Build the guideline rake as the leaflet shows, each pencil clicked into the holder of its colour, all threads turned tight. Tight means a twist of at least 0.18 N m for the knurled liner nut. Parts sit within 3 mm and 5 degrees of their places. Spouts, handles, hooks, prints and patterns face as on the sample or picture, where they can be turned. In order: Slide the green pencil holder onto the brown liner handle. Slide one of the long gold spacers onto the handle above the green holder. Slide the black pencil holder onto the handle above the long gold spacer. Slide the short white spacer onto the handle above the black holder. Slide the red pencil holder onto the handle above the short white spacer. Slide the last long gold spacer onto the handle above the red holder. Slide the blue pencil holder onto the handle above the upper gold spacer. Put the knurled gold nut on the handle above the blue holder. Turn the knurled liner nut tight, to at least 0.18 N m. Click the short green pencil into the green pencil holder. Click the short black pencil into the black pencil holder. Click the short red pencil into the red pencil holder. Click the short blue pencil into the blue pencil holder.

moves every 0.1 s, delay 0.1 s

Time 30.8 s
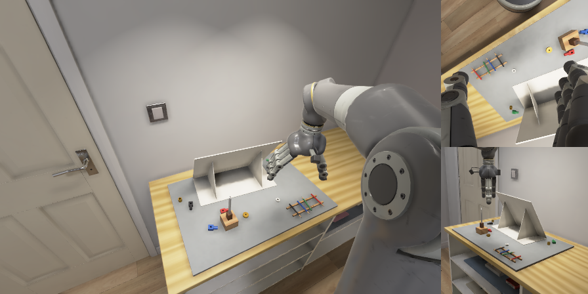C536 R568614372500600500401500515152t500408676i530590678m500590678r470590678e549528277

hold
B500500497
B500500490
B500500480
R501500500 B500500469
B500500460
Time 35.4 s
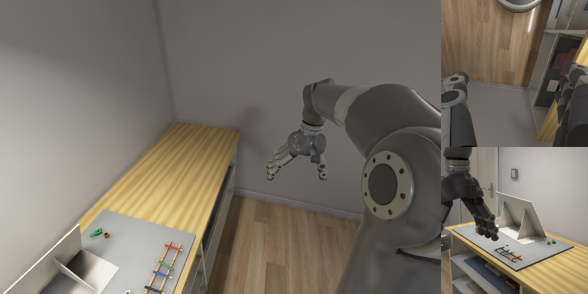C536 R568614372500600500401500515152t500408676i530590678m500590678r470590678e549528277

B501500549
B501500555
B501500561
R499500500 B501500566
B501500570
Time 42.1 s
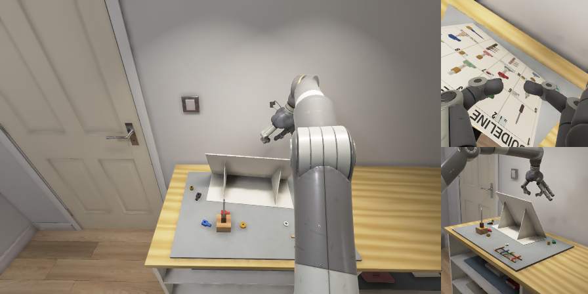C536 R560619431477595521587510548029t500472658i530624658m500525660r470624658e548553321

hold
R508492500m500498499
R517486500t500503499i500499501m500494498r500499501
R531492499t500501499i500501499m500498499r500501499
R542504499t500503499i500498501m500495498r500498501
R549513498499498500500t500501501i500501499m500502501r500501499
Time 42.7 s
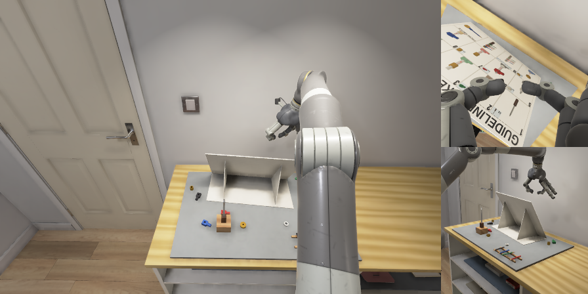C536 R570616431477595522587510548024t500474657i530623658m500521659r470623658e554555323

R552519498499497500500i500503497r500503497
R553520499500494500500i500503497r500503497
R551521500501492500500i500505496m500502501r500505496
R546529501501491500500
R539538501500491500500
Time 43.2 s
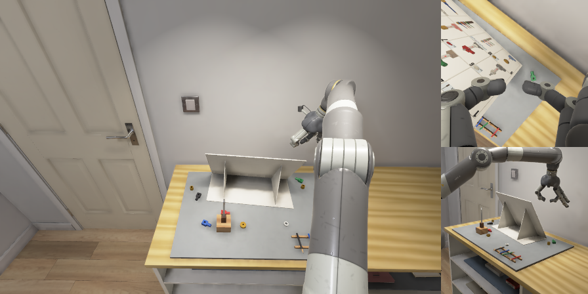C536 R598627430475595519582510557025t500475658i530622660m500523660r470621660e572569330

R529546502500491499500i500503497r500503497
R520546501500492497500
R509529500
R502509500500499499500i500503497r500503497
hold
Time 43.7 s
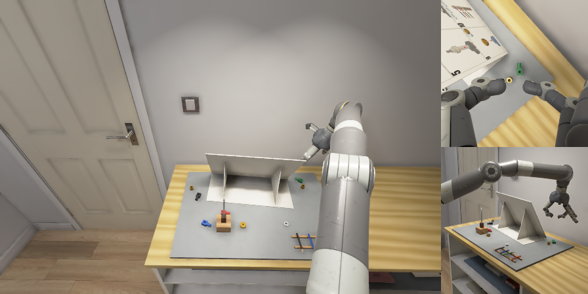C536 R609646430475596515574509567025t500475658i530622659m500523660r470622659e578580334

hold
hold
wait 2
R499499501
hold
R500500500
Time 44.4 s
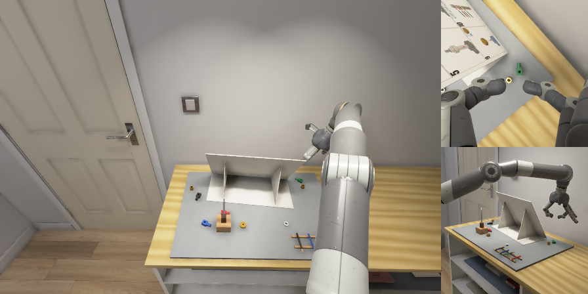C536 R609646431475596515574508567025t500475658i530622659m500523660r470622659e578580334

hold
hold
R501512500500499498500
R502525500500497496500
R502537501500496495500e491504505
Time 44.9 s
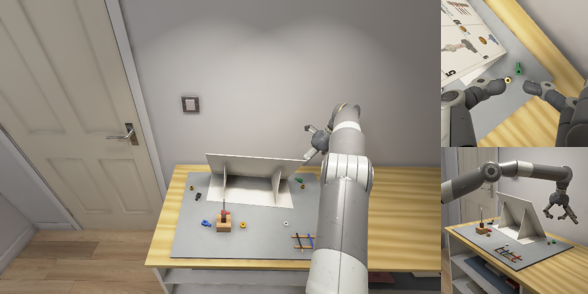C536 R610651431478596514572506569025t500475658i530622659m500523660r470622659e577580335

R503544501500496494500e491506507
R503546500500496494500e493506506
R504542500501496494500e494505505
R502534500501496495500
R500524500500497496500
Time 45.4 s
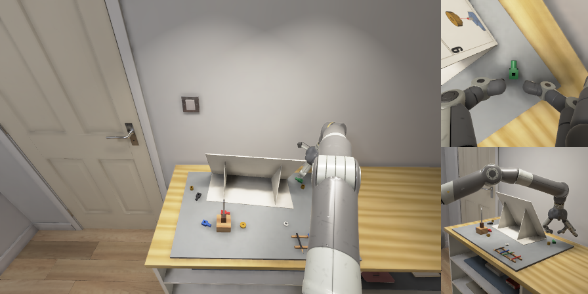C536 R612674431486598513567499574025t500475658i530622659m500523660r470622659e574584338

R500512500
hold
hold
hold
R499504500
R499509500501500500500
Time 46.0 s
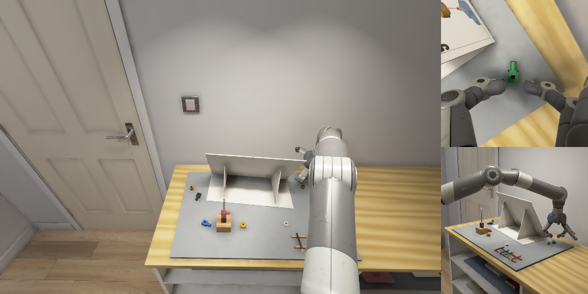C536 R612678431488598513566498575025t500475658i530622659m500523660r470622659e573585338

R500513500
R501513500
R501511500
R500507500
R500503500
